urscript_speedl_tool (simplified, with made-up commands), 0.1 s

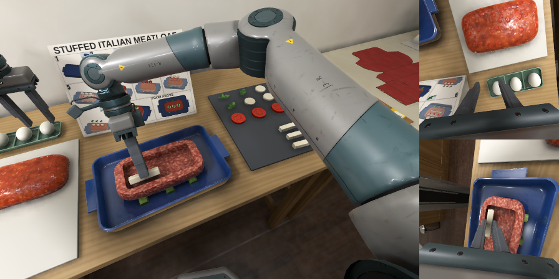R -178 463 282, 19 89 -41, -37 46 81, 17. L -542 446 458, 0 100 0, -95 0 -31, 54. Base. Head -9 49. Camera 544, 0 76 65, 100 0 0

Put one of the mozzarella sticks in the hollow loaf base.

right: speedl(in_tool([-0.001, 0.007, 0.017, 0.00, 0.00, 0.00]), a=5)
right: rq_move(224)
left: speedl(in_tool([0.000, 0.000, 0.000, 0.00, 0.00, 0.00]), a=5)
left: rq_move(148)
set_base([0.000, 0.000, 0.00])
set_head([0.00, 0.00])
